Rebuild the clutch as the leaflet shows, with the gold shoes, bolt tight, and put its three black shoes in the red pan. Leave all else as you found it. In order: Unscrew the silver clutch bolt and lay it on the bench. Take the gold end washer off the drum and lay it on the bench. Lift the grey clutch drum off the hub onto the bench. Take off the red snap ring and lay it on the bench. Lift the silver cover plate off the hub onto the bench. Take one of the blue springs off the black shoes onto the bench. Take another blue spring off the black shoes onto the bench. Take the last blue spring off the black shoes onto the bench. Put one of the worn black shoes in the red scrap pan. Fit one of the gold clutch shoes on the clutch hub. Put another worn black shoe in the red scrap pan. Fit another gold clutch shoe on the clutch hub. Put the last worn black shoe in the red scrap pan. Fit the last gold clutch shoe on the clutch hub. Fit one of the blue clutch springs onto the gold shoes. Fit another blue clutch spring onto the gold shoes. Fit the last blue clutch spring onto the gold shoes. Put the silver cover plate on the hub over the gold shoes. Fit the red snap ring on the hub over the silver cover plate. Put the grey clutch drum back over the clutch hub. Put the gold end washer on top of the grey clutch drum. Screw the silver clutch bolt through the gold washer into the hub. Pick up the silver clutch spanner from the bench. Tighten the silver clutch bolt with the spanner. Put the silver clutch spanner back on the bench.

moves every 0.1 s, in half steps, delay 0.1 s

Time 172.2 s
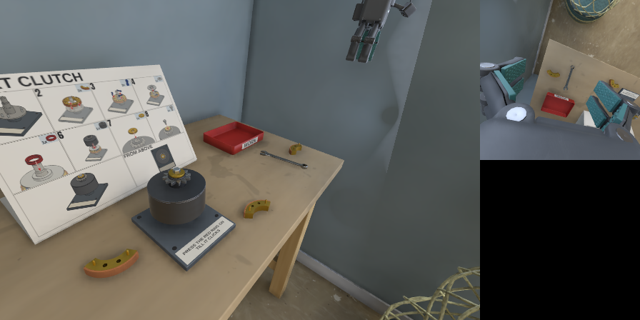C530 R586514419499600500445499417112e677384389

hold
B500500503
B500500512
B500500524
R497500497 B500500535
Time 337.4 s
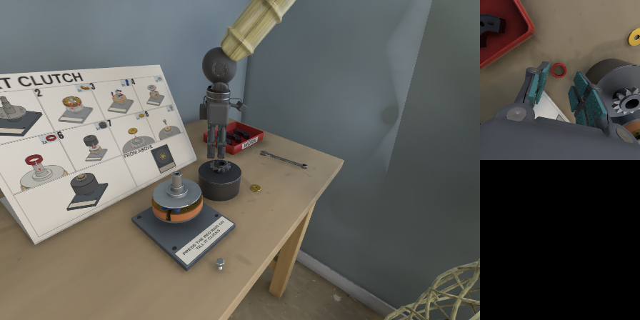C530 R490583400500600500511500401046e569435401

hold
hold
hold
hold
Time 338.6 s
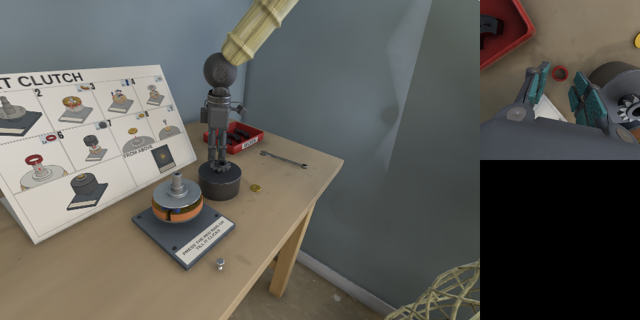C530 R490586401500600500511500401046e568436401

R501518499
R499526499
R499528499
R501524499
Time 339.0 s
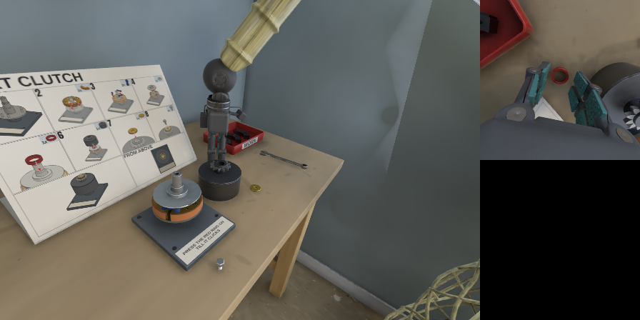C530 R490589400500600500511500401046e567438400

R501516499500500500474
hold
hold
R500502500
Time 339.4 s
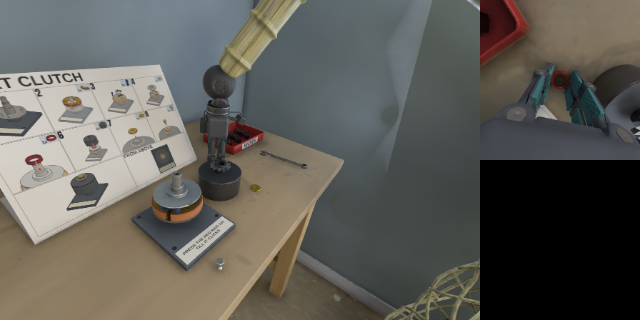C530 R490593400500600500511500401031e565440400

R500500500
R500486500
R501468499
R500452492
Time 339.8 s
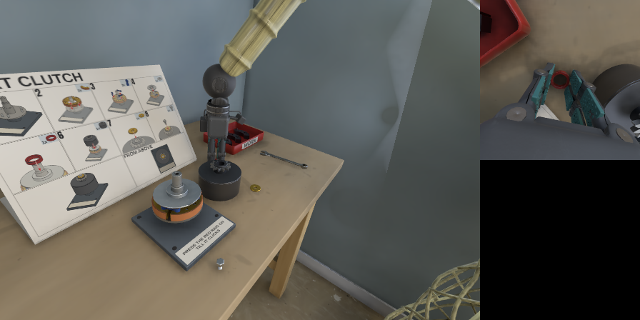C530 R490592401500600500511500401030e565440400

R498442479
R491438456
R485434437
R479434416
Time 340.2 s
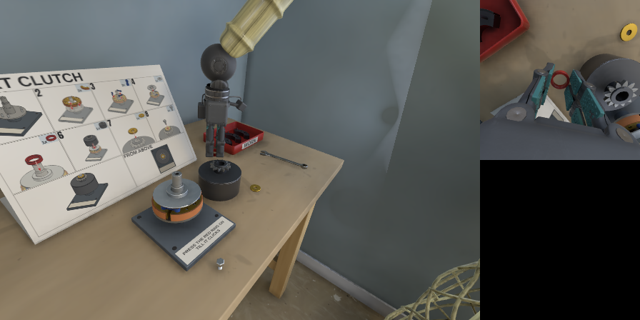C530 R489579394500600500511500401030e569433397

R476436402e503470446
R476446391
R474456386
R472462385
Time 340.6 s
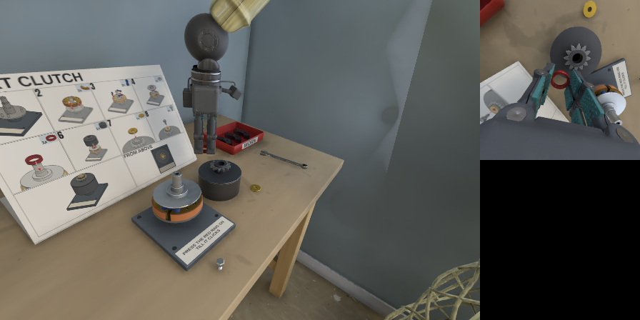C530 R483566373500600500511500401030e570426385

R471462384
R473472391
R477488400
R483500424
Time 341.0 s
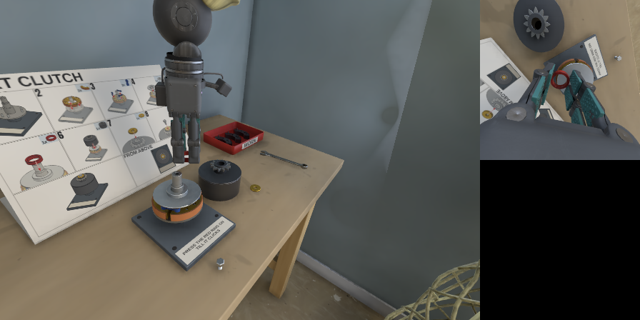C530 R478560351500600500511500401030e568424368

R488504451
R495502473
hold
hold
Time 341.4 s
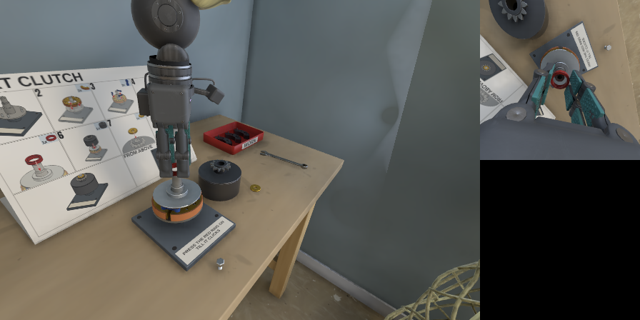C530 R475560339500600500511500401030e565426360

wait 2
R500500500
hold
R500500503
hold
R500500500
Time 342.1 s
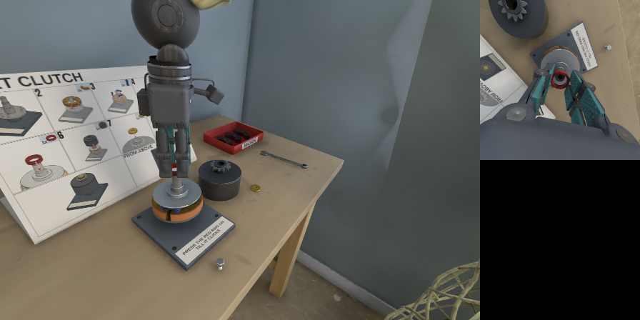C530 R475560339500600500511500401030e565426361

R501500499
hold
R501500499
R501504499
R501510499
R501512499
